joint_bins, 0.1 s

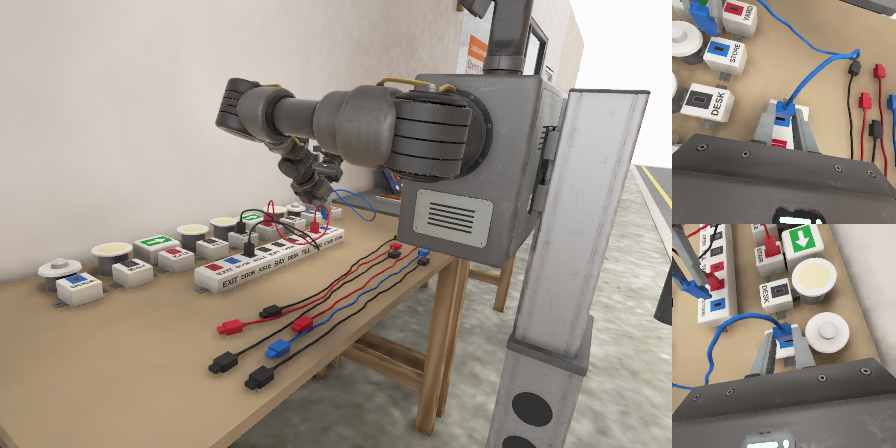R joints 93 28 -130 36 -39 72 38, 687 -323 105, 0 68 -73, 100 0 0, 23. L joints 93 -2 -109 77 -28 12 88, 545 -187 104, 0 -68 -73, -100 0 0, 23. Torso joints 746. Base. Camera -130 756 400, 53 -80 -28, -82 -57 7

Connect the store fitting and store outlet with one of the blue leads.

125 128 130 126 130 127 127 1 125 127 127 126 129 127 126 1 128 128 128 128
